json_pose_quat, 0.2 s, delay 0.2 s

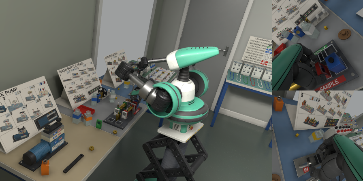R 579 -247 163, 0 1 -100, 85 -53 0, 24, tips 15 20 124, 15 74 125, 6 43 74, -10 40 66, -21 39 59. L 412 -73 73, -1 -1 -100, -96 -27 1, 16, tips 16 -25 124, 16 -69 125, 6 -45 62, -10 -43 56, -22 -42 51. Base. Camera -440 1208 882, 51 -75 -42, -77 -61 17
{"right": {"position": [0.579, -0.247, 0.163], "rotation": [0.002, -0.874, -0.486, -0.003], "gripper": 0.024, "thumb": [0.015, 0.020, 0.124], "index": [0.015, 0.074, 0.125], "middle": [0.006, 0.043, 0.074], "ring": [-0.010, 0.040, 0.066], "little": [-0.021, 0.039, 0.059]}, "left": {"position": [0.412, -0.073, 0.073], "rotation": [0.007, 0.795, -0.606, 0.001], "gripper": 0.016, "thumb": [0.016, -0.025, 0.124], "index": [0.016, -0.069, 0.125], "middle": [0.006, -0.045, 0.062], "ring": [-0.010, -0.043, 0.056], "little": [-0.022, -0.042, 0.051]}, "base": [0.000, 0.000, 0.000]}

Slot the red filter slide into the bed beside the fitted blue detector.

{"right": {"gripper": 0.023, "thumb": [0.015, 0.021, 0.124], "index": [0.015, 0.073, 0.125], "ring": [-0.010, 0.040, 0.065]}, "left": {"position": [0.412, -0.073, 0.065], "gripper": 0.001, "thumb": [0.017, -0.043, 0.119], "index": [0.018, -0.051, 0.120], "ring": [-0.011, -0.042, 0.056], "little": [-0.021, -0.042, 0.051]}}
